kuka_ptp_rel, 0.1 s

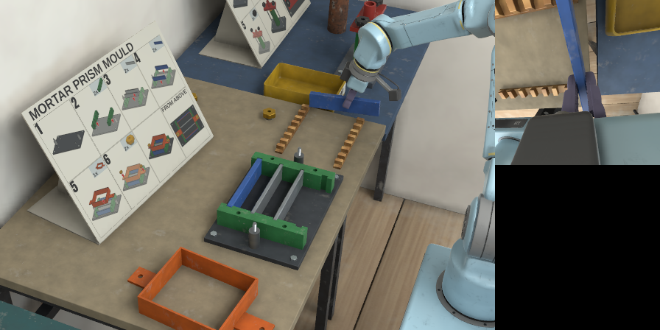R joints 85 48 56 99 -52 51 -34, 458 -390 854, 28 3 -96, 9 -100 -1, 12. Torso joints 414. Camera 102 1130 1893, 29 -72 -63, -92 -39 2

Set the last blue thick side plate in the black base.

PTP_REL {A1 0.13, A2 -2.55, A3 0.45, A4 1.68, A5 1.06, A6 -0.70, A7 3.78}
GRIP(0.0)
